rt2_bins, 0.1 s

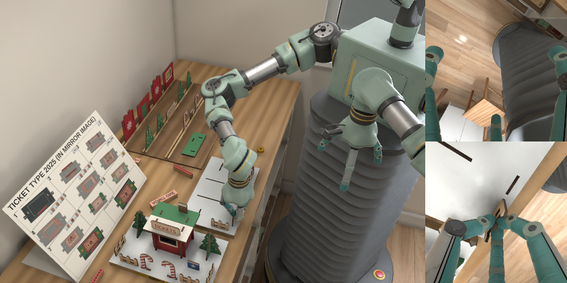R 486 -120 53, -2 -2 -100, -49 87 0, 0, tips 0 -9 146, 5 4 145, -4 4 145. L 310 90 317, 0 0 -100, 0 -100 0, 142, tips 0 82 147, 71 -41 147, -71 -41 147. Base. Camera 1051 421 1053, -48 -56 -67, -76 65 0

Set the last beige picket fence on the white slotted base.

0 128 128 128 131 126 128 173 128 128 128 128 128 128 128 128 128 128 128 128 128 128 128 0 128 128 128 128 128 128 128 128 128 128 128 128
